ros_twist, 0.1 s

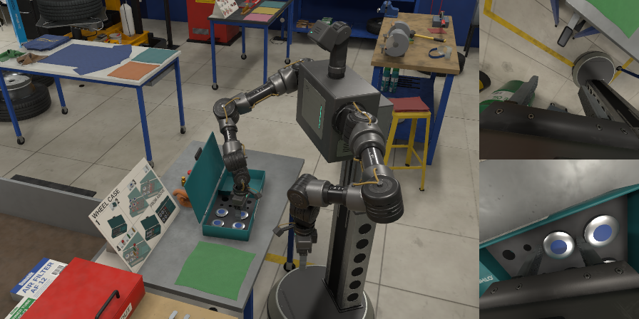R 414 -38 883, 0 0 -100, 54 84 0, 65. L 329 451 1071, 0 0 -100, -26 -97 0, 79. Base. Camera 773 1464 2168, -19 -82 -54, -97 24 -2

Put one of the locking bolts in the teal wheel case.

right_twist: {linear: {x: 0.000, y: 0.002, z: 0.130}, angular: {x: 0.00, y: 0.00, z: 0.00}}
right_gripper: {position: 0.070}
left_twist: {linear: {x: 0.000, y: 0.000, z: 0.000}, angular: {x: 0.00, y: 0.00, z: 0.00}}
left_gripper: {position: 0.079}
cmd_vel: {linear: {x: 0.000, y: 0.000}, angular: {z: 0.00}}
